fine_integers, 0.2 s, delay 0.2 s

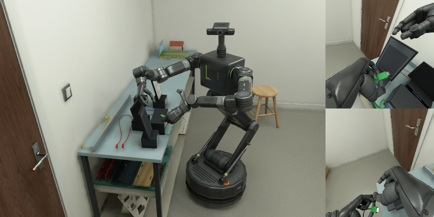R 634 25 303, -31 68 -66, 95 23 -22, 17, tips 15 24 124, 15 69 125, 7 44 74, -10 40 66, -22 39 59. L 559 47 173, 17 -74 -65, -95 -30 9, 6, tips 18 -32 107, 18 -59 108, 6 -45 63, -10 -43 56, -22 -42 51. Base. Camera 1453 1301 1078, -51 -72 -47, -80 60 -5
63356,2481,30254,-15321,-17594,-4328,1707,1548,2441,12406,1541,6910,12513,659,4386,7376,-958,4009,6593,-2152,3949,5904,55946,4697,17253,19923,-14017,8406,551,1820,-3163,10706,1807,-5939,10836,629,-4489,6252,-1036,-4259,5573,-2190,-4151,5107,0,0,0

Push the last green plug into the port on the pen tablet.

64339,2391,29602,-15282,-18658,-4980,1668,1566,2449,12407,1534,6885,12508,656,4395,7396,-961,4029,6527,-2135,3948,5907,55145,7211,14855,23475,-12663,7692,0,2119,-5624,9092,2448,-3305,8996,628,-4485,6248,-1013,-4249,5570,-2128,-4104,5192,-9,-5,1
